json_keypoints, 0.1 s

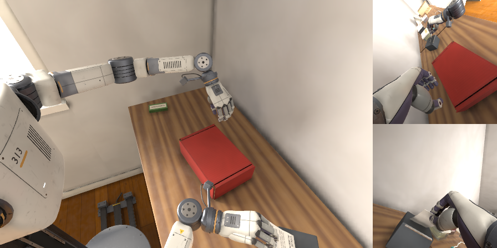R 625 -293 144, 66 -48 -58, 47 -34 82, 0, tips 15 40 124, 21 50 125, 4 53 125, -12 46 120, -28 49 110. L 692 152 189, 14 3 -99, -10 100 2, 33, tips 15 -23 124, 21 -70 125, 4 -71 125, -12 -71 122, -28 -73 109. Camera 383 -387 735, 21 69 -69, 94 -35 -6
{"right": {"points": [546.0, -235.8, 213.2, 620.8, -289.8, 135.9, 630.2, -296.5, 152.2], "thumb": [15.0, 40.2, 123.5], "index": [21.5, 50.2, 125.4], "middle": [4.2, 52.5, 125.1], "ring": [-11.9, 46.4, 120.3], "little": [-27.6, 49.0, 109.6]}, "left": {"points": [674.9, 148.9, 307.9, 689.0, 178.7, 189.6, 694.1, 126.0, 188.7], "thumb": [15.3, -22.6, 124.3], "index": [21.0, -70.4, 125.1], "middle": [4.0, -70.6, 125.2], "ring": [-12.3, -70.9, 121.8], "little": [-27.7, -72.8, 109.3]}}

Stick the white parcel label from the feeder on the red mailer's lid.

{"right": {"points": [539.7, -212.7, 239.9, 616.2, -265.0, 162.9, 625.5, -271.7, 179.3], "thumb": [16.2, 50.3, 120.2], "index": [20.2, 41.8, 122.5], "middle": [4.4, 49.0, 123.5], "ring": [-12.0, 47.4, 120.3], "little": [-27.5, 49.8, 109.6]}, "left": {"points": [675.0, 148.8, 307.9, 689.2, 178.6, 189.5, 694.2, 126.0, 188.7], "thumb": [15.2, -22.9, 124.3], "index": [20.9, -70.5, 125.1], "middle": [4.0, -70.7, 125.1], "little": [-27.6, -73.0, 109.3]}}
